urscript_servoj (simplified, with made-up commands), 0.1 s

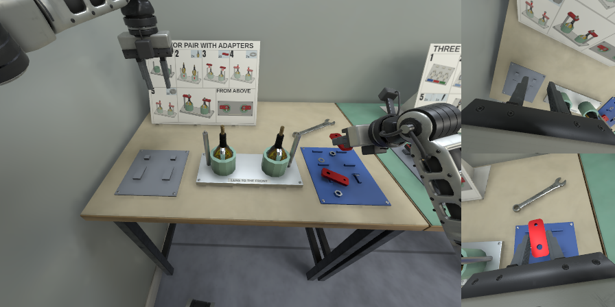R joints 32 33 -15 106 -143 83 8, 561 -252 89, 65 16 -75, 26 -96 2, 31. L joints 107 29 -100 47 102 -99 -146, 586 284 212, 0 0 -100, 29 -96 0, 39. Torso joints 345. Base. Head 8 44. Camera 121 12 422, 71 10 -70, 14 -99 0
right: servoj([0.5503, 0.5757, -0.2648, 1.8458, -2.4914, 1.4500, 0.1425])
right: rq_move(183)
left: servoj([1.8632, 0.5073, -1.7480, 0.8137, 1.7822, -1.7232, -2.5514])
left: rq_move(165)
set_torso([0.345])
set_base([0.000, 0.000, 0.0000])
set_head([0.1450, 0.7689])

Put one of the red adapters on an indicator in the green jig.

right: servoj([0.7026, 0.5270, -0.3410, 1.8505, -2.3874, 1.6011, 0.0876])
right: rq_move(252)
left: servoj([1.8627, 0.5082, -1.7480, 0.8156, 1.7822, -1.7223, -2.5503])
set_base([0.000, 0.000, -0.0001])
set_head([0.1421, 0.7679])
